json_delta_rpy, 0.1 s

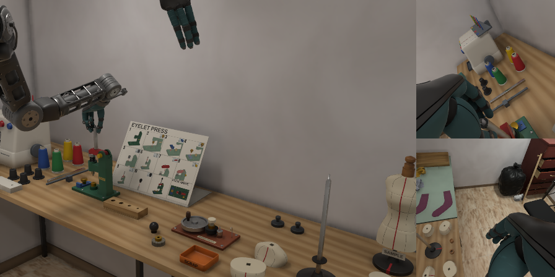R 578 12 726, 25 40 -88, 28 -90 -33, 96, tips 15 -12 123, 21 106 124, 4 106 125, -13 107 122. L 236 720 284, 1 0 -100, 78 -63 0, 19, tips 16 -30 125, 24 -64 125, 7 -64 126, -10 -40 66. Base. Camera 543 -1082 784, 8 96 -28, 100 -8 3

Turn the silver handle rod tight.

{"left": {"position": {"x": -0.4, "y": -0.4, "z": -0.2}, "grip": 0.08}}
